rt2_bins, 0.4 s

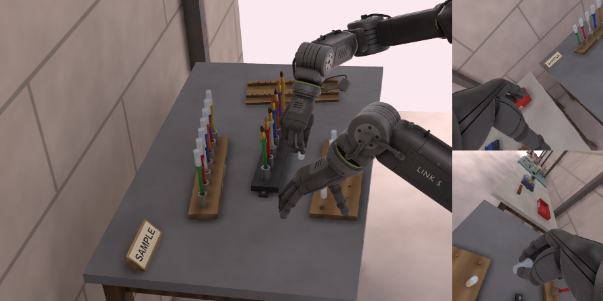R 450 33 964, 2 2 -100, 31 95 2, 6, tips 13 29 104, 20 47 106, 4 48 105, -8 34 49, -18 33 44. L 363 437 1117, 0 0 -100, -100 0 0, 81, tips 13 10 103, 18 -89 104, 3 -90 105, -11 -90 102, -24 -88 86. Base. Camera 217 1435 1929, 23 -80 -56, -97 -22 -9

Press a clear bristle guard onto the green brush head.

0 180 95 159 130 126 108 255 128 128 128 128 128 128 128 128 128 127 129 127 128 128 128 128 128 128 128 128 128 0 128 128 128 128 128 128 128 128 128 128 128 128 128 128 128 128 128 128
